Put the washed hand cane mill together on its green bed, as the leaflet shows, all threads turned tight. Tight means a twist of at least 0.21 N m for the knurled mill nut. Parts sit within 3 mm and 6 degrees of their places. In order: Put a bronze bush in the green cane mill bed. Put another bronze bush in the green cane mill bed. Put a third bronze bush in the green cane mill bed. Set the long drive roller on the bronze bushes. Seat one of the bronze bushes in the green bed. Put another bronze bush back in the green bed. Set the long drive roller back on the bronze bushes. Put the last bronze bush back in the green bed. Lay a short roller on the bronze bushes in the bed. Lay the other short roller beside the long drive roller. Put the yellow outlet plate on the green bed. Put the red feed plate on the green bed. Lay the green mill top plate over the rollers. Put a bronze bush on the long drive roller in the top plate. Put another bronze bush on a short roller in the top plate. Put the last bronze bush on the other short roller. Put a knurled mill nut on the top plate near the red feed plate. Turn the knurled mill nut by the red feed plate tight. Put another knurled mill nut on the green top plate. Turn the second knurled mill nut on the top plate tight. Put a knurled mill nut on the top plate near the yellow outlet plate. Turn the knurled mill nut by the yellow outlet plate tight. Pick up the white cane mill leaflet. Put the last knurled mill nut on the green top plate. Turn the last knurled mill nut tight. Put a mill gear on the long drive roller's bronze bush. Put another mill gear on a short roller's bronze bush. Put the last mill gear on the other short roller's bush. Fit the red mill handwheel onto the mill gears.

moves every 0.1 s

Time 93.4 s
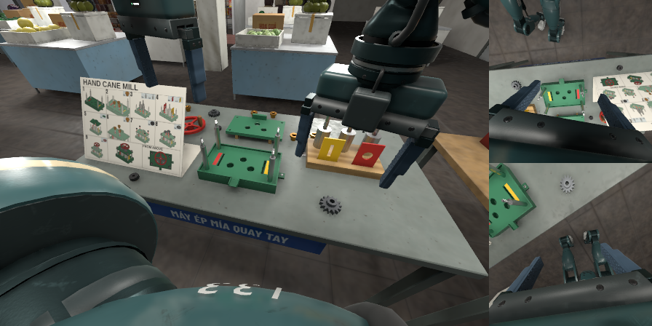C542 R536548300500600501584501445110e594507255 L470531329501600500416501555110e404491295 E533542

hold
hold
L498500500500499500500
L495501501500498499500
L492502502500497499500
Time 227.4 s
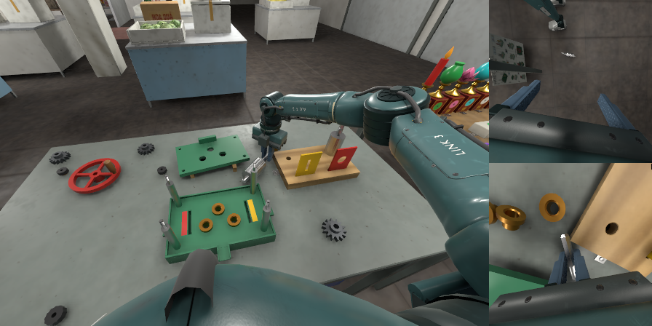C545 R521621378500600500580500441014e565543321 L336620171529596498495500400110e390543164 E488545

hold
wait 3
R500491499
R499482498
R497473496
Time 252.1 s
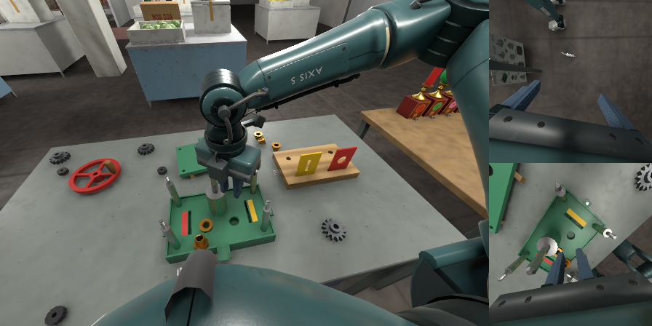C545 R492584311500600502590501456022e564508315 L336620171529596498495500400110e390543164 E488545

R500477500500500500522
R500463501
R500456501500500500538
R500460500
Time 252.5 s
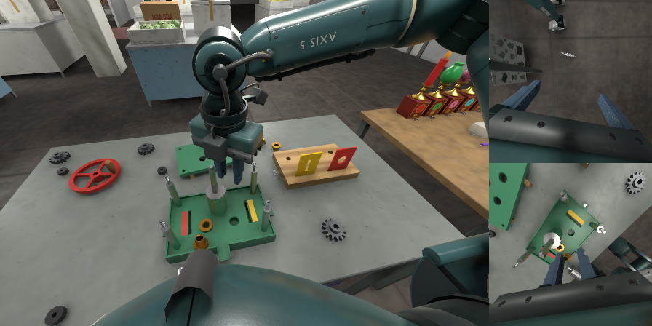C545 R492570312499600502590501456030e566502312 L336620171529596498495500400110e390543164 E488545

R500473500e502487492
R500487500
R500496500
hold
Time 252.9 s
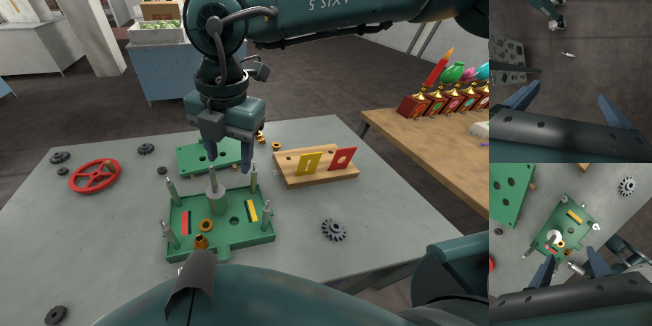C545 R492562312500600502590501456060e567499310 L336620171529596498495500400110e390543164 E488545

hold
hold
hold
R500501500
hold
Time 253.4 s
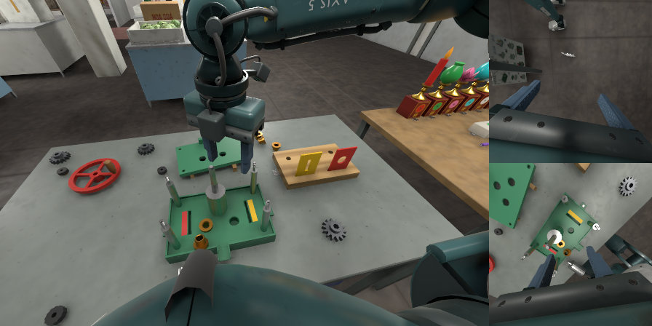C545 R492562312500600502590501456060e567499310 L336620171529596498495500400110e390543164 E488545

R500501501
hold
hold
hold
B496500500
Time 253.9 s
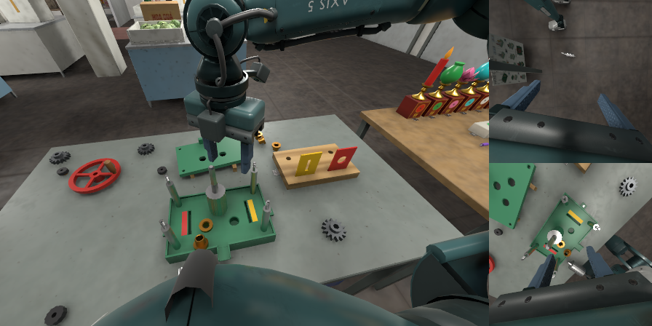C545 R492563312500600502590501456060e567499310 L336620171529596498495500400110e390543164 E488545

B486500500
B471500500
R500499497 B458500500
B448500500
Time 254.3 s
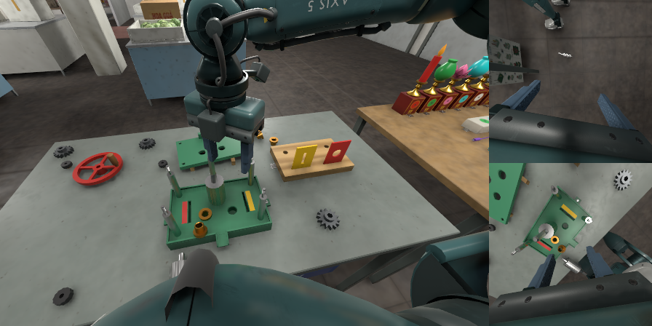C545 R492563312500600502590501456060e568499307 L336620171529596498495500400110e391543161 E488545

B442500499
B441500499
B446500500
B454500500
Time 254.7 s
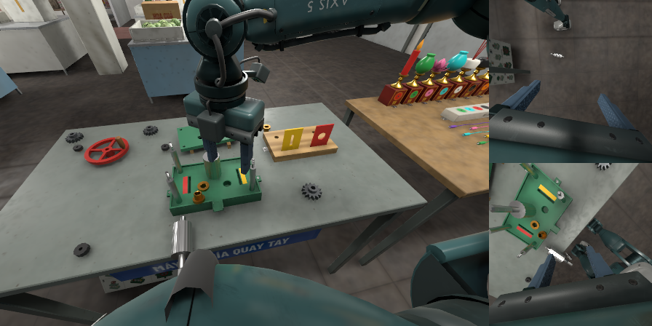C545 R492563312500600502590501456060e567499310 L336620171529596499495500400110e390543165 E488545

B466500500
B480500500
hold
hold
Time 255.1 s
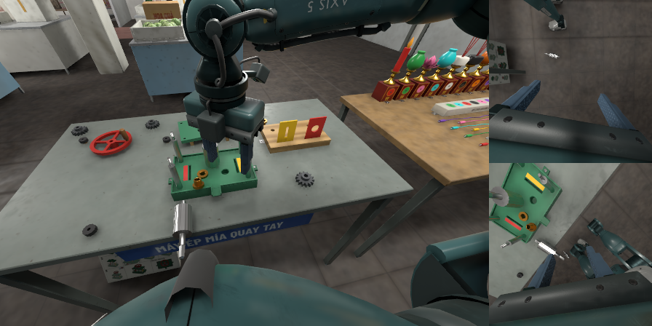C545 R492562312500600502590501456060e567499311 L336620172529596499495500400110e390543165 E488545

hold
hold
hold
hold
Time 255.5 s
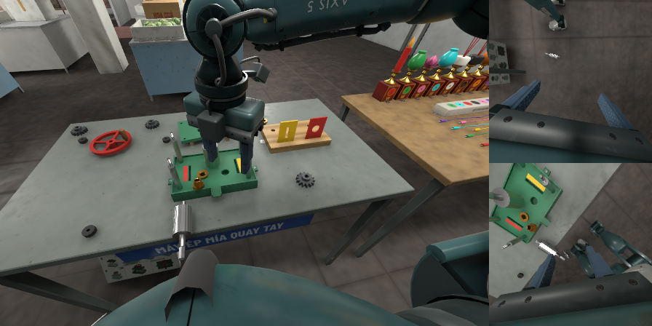C545 R492563312500600502590501456060e567499310 L336620171529596499495500400110e390543164 E488545

hold
R510500500 L495498509500501501491
R522499500 L490496520501503503470
R537498501 L483493534501505506500
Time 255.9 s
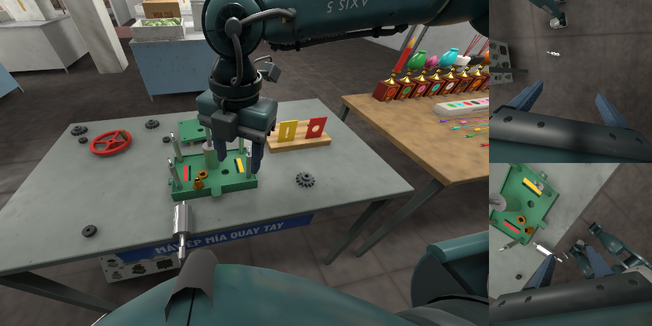C545 R499562312499600502590501456060e572500309 L333619177526596498492501400096e389542165 E488545

R550497501 L476491545501507508460
R559497501499500500500e557510480 L473490554501508509467
R560498501e558513474 L476490556502508509461
R561497501 L486492559503509510500
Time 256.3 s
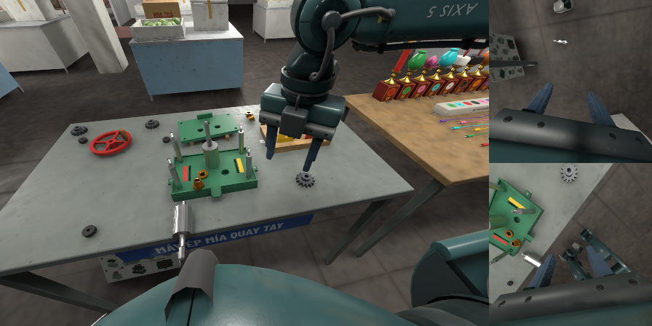C545 R524561312499600501590502456060e595504301 L322615200513599498480501402060e383541172 E488545

R562497501 L498493561503510511476
R562497501499500499500 L513495557504509510500
R561497501 L526498553505508509500e504500494
R562496502e538532460 L534500551505508508500e505502491
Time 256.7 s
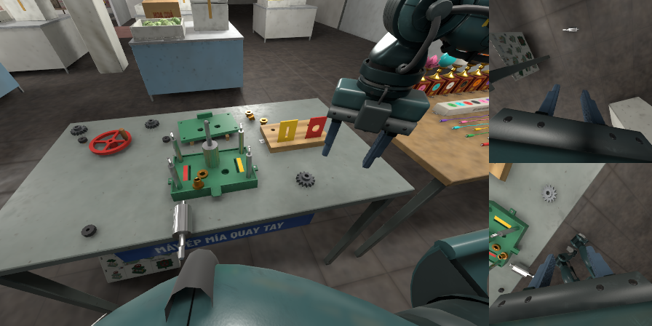C545 R550559313499600501590501456060e617516286 L330612225498600503467502406040e382539173 E488545

R561497501e531531460 L538499549505508508500e505502496
R558497501e524530463 L538499549505508508500
R555498502 L539501549505509508500
R542498502 L540500549505509508500
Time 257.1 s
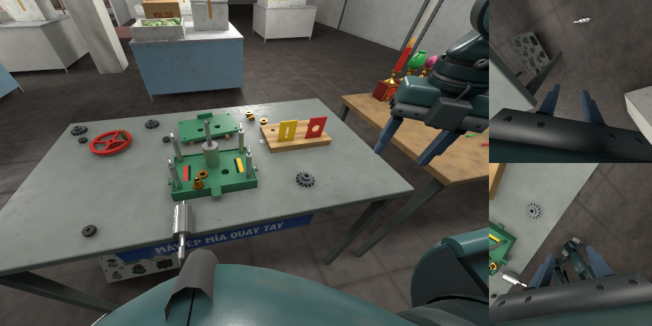C545 R572559313499600500590501456060e628531270 L344612243488599510457503410040e382540173 E488545

R527498501 L540500549505508508500
R513498501 L538500549505508507500e485503522
R505499501 L538500550505508507500e483504528
L538499549505508508500e481504536
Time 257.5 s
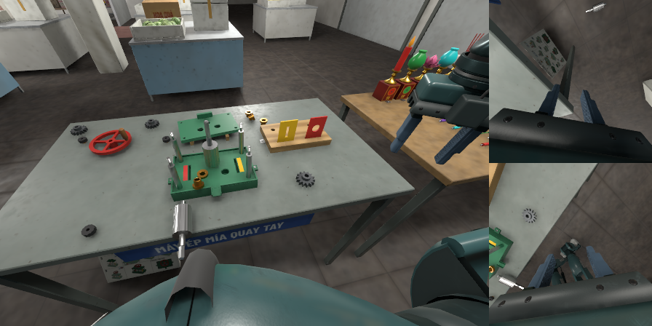C545 R579559313500600500590500456060e629535266 L363612267477595519444503417040e376541182 E488545

L538498549505508508500
R500501500499500500500 L540499550505508508500
L540499549505508508500
L541498547506508507500
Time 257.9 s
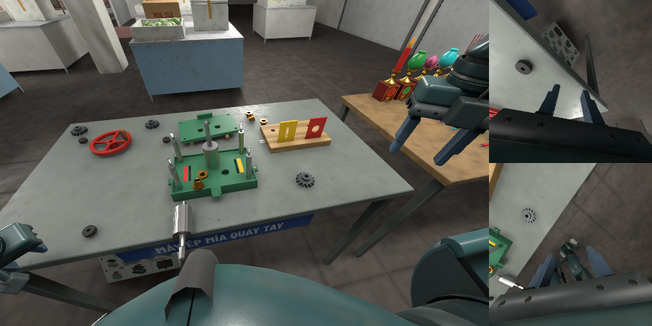C545 R579559313500600500590500456060e629534266 L381612289468590529434501425040e367541205 E488545

L543497544506508507500
L546496541506508507500
L551494538507508507500
L553493532507508506500e510503563
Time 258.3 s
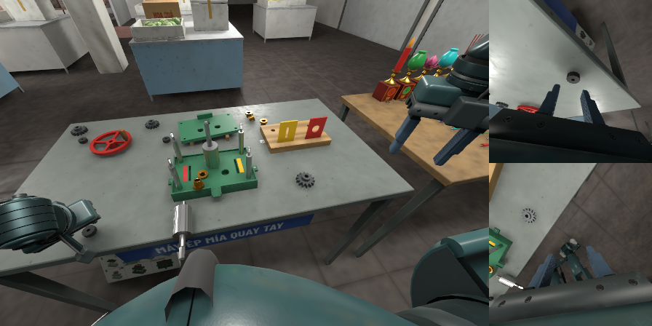C545 R579559313500600500590500456060e629534266 L398610304464584540427501432040e366542233 E488545

L557492529508509505500e517502564
L557491527508509505500e523504562
L557491525508508505500e529506560
L557491525508508505500e536506558
